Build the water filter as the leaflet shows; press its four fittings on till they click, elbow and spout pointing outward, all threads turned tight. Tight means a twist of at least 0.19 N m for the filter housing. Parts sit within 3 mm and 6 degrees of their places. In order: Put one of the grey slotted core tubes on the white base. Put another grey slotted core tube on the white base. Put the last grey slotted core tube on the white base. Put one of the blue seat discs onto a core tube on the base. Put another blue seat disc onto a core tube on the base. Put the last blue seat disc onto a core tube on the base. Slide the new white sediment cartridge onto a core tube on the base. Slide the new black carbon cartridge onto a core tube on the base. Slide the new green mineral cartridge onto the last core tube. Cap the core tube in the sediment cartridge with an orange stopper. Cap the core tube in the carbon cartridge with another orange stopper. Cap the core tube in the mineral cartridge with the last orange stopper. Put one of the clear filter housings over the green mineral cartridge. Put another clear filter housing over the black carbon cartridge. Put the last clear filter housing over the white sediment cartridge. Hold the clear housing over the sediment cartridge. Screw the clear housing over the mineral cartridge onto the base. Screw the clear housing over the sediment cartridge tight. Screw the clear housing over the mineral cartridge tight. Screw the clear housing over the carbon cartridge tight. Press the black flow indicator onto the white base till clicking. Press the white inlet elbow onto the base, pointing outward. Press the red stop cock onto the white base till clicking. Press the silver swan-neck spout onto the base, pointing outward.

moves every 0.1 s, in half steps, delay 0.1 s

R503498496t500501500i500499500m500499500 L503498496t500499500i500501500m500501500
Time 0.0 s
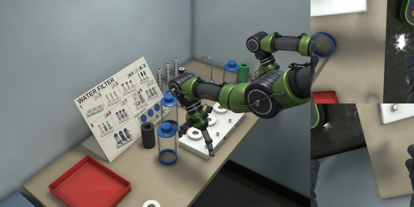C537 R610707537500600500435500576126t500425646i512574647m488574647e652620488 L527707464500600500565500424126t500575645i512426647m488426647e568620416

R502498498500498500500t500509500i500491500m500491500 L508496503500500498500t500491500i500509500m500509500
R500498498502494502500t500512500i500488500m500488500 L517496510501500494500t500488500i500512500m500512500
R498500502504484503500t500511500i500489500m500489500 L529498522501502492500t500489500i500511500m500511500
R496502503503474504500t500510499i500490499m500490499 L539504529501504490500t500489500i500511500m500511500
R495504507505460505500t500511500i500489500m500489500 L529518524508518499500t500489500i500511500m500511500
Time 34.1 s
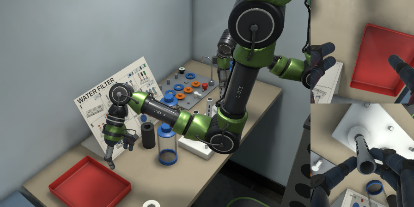C537 R564697546501599490510490401013t500487644i512519646m488515646e643664505 L458700446502600503450504413079t500549646i512452647m488452647e544665431

R502524498
R502524498
R502526500
R502524500
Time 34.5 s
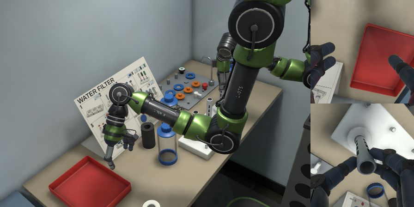C537 R564701545502600491510491401013t500487644i512519646m488515646e644663505 L458700446502600503450504413079t500549646i512452647m488452647e544665431

R502522500
hold
hold
hold
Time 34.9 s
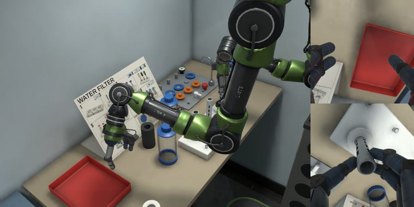C537 R564705546502600491510491401013t500487644i512519646m488515646e644663505 L458700446502600503450504413079t500549646i512452647m488452647e544665431

hold
Rt500513494i500485494m500489496
R502498498t500505499i500495499m500496499
R502496498t500499500i500501500m500501500
R502492498t500498500i500502500m500502500
R502480500t500497500i500503500m500503500
R500466500t500496500i500504500m500504500
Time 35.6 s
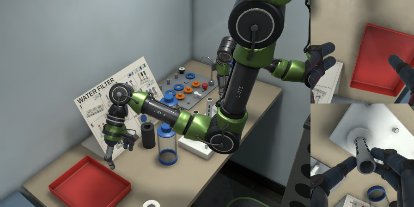C537 R564705545502600491510491401017t500484645i512521647m488517646e645663505 L458700446502600503450504413079t500549646i512452647m488452647e544665431

R493448505t500485500i500512500m500513500
R480436512500502500500t500479500i500519500m500520500
R445448531500506500500t500479500i500517499m500519500
R410474553500510500500t500487500i500510499
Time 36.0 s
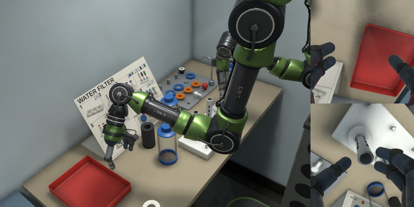C537 R563698546502600491509491401042t500471645i512531647m488529647e642664506 L458700446502600503450504413079t500549646i512452647m488452647e544665431

R381510575502512500500
R369540590504512499500i500501500
R370566600506512501500
R376582603508512501500
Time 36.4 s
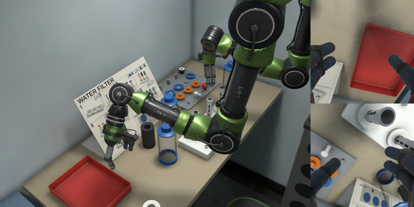C537 R547697556502600491504491400065t500458645i512541646m488540646e623665513 L458700446502600503450504413079t500549646i512452647m488452647e544665431

R383592606508510503500
R387596604508510503500
R390594603508510503500
R392590599508510503500
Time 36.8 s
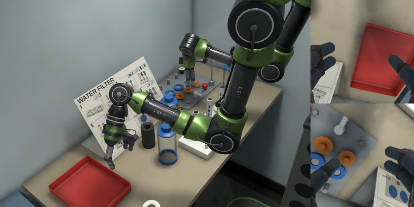C537 R528711572502600494498494400066t500458645i512541646m488541646e604662522 L458700446502600503450504413079t500549646i512452647m488452647e544665430

R404578586
R420564572505506505500
R443546553
R463530535
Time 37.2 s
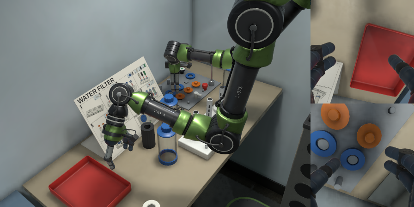C537 R512724587501600497493497400066t500458645i512541646m488541646e586654532 L458700446502600503450504413079t500549646i512452647m488452647e544665430

R481516520
hold
hold
hold
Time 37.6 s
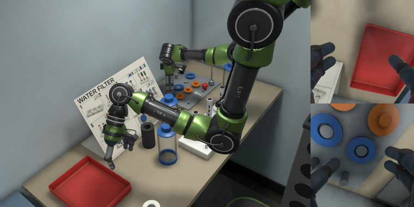C537 R507728592500600498492498400066t500458645i512541646m488541646e580650536 L458700446502600503450504413079t500549646i512452647m488452647e545665430

hold
R500512500
R500526500
R500540500
R502546498
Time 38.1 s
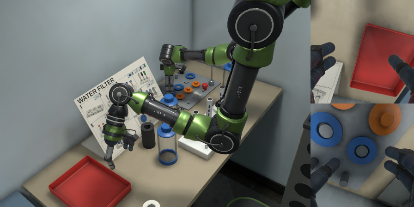C537 R506729592500600498492498400066t500458645i512541646m488541646e579649536 L458700446502600503450504413079t500549646i512452647m488452647e544665430

R502542498
R502530498
hold
hold
